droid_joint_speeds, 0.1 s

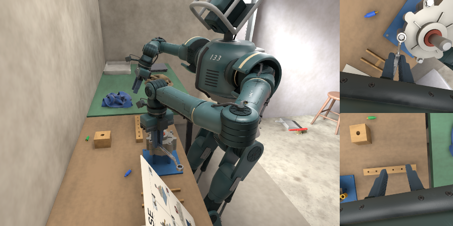R joints 91 74 -84 141 -107 87 73, 371 -261 210, 40 -4 -92, -9 -100 0, 40. L joints 84 44 -86 117 -95 92 -4, 392 149 145, 0 1 -100, -97 -22 0, 11. Torso joints 418. Base. Camera 606 782 598, -34 -83 -44, -93 37 2

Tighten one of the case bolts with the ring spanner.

[0.00, 0.00, 0.00, 0.00, 0.00, 0.00, 0.00, 0.64, 0.00, -0.02, 0.00, -0.08, 0.00, -0.01, -0.50, 1.00, 0.000, 0.000, 0.000, 0.00]
